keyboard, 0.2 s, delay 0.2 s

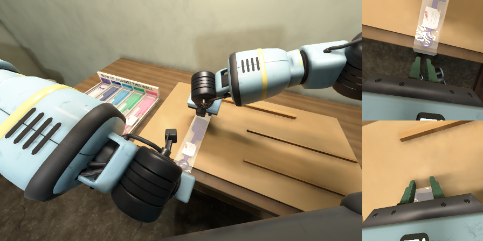R 100 403 399, 18 88 43, 92 0 -39, 37. L -16 382 122, 13 94 31, 92 0 -39, 14. Base. Head -8 49. Camera 436, 0 75 66, 100 0 0

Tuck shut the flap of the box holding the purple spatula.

L> d5 f2 w10 k3 j1
